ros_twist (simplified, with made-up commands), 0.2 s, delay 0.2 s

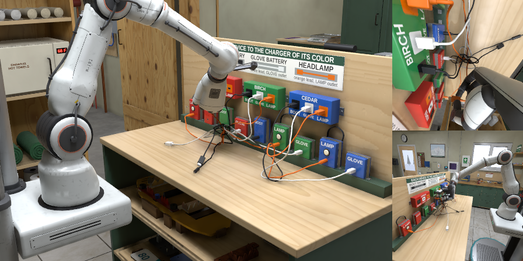R 684 202 198, 44 89 -11, -19 -3 -98, 0, tips 24 52 154, 26 79 157, 9 64 89, -15 61 80, -31 59 73. Base. Camera -312 -1111 570, 55 78 -30, 81 -58 -2

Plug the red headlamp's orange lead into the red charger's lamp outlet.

twist: {linear: {x: 0.007, y: 0.003, z: 0.006}, angular: {x: 0.00, y: 0.00, z: 0.00}}
gripper: {position: 0.000}
thumb: {thumb_x: 0.000, thumb_y: 0.000, thumb_z: 0.000}
index: {index_x: 0.000, index_y: 0.000, index_z: 0.000}
middle: {middle_x: 0.000, middle_y: 0.000, middle_z: 0.000}
ring: {ring_x: 0.000, ring_y: 0.000, ring_z: 0.000}
little: {little_x: 0.000, little_y: 0.000, little_z: 0.000}
cmd_vel: {linear: {x: 0.000, y: 0.000}, angular: {z: 0.00}}
